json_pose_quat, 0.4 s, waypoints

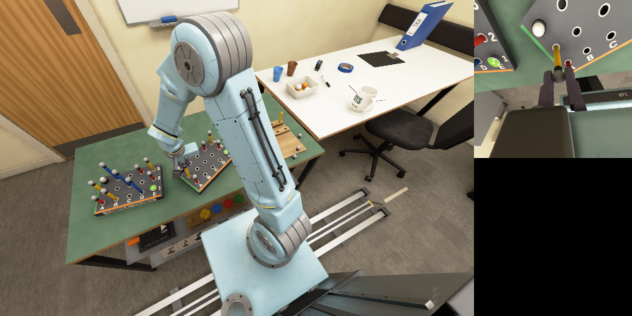R 436 190 125, 1 0 -100, 1 -100 0, 17. Camera 5 153 698, 52 -25 -81, -43 -90 0
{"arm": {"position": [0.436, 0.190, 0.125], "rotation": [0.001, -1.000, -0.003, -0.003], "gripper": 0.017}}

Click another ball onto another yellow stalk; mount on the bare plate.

{"arm": {"position": [0.436, 0.190, 0.114], "rotation": [-0.002, -1.000, -0.004, -0.002], "gripper": 0.000}}
